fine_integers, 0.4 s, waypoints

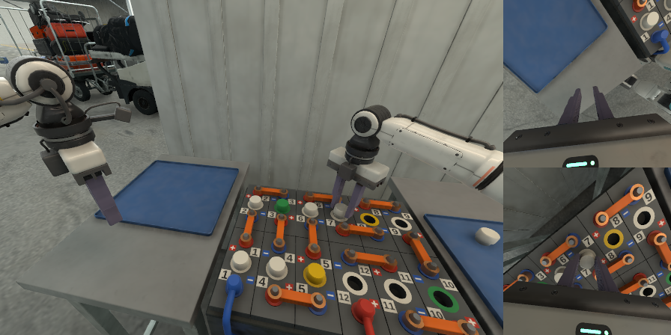R 545 -323 49, 0 0 -100, -89 -45 0, 36. L 500 241 151, 0 0 -100, -77 -64 0, 30. Base. Camera 159 -12 463, 83 -11 -54, -13 -99 0
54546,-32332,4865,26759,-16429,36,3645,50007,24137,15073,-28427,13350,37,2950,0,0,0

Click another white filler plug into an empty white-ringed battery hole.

54532,-32348,2781,26777,-16427,63,0,49991,24146,15081,-28424,13351,13,2950,0,0,2
